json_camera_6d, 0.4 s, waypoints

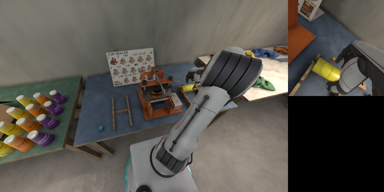R 402 -100 828, 3 72 69, -24 -67 70, 49, tips 21 18 177, 22 114 178, 9 62 106, -14 57 94, -30 55 85. Base. Head -15 50. Camera 658, 0 -64 -77
{"arm": {"position": [0.402, -0.100, 0.828], "rotation": [-0.971, 0.183, -0.155, -0.238, -0.670, 0.703], "gripper": 0.049, "thumb": [0.021, 0.018, 0.177], "index": [0.022, 0.114, 0.178], "middle": [0.009, 0.062, 0.106], "ring": [-0.014, 0.057, 0.094], "little": [-0.030, 0.055, 0.085]}, "base": [0.000, 0.000, 0.000], "head": [-0.261, 0.874]}

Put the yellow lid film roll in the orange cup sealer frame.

{"arm": {"position": [0.398, -0.075, 0.862], "rotation": [-0.971, 0.184, -0.155, -0.239, -0.668, 0.705], "gripper": 0.049, "thumb": [0.021, 0.018, 0.177], "index": [0.022, 0.115, 0.178], "middle": [0.009, 0.061, 0.105], "ring": [-0.014, 0.057, 0.094], "little": [-0.030, 0.055, 0.085]}, "base": [0.000, 0.000, 0.000], "head": [-0.259, 0.873]}
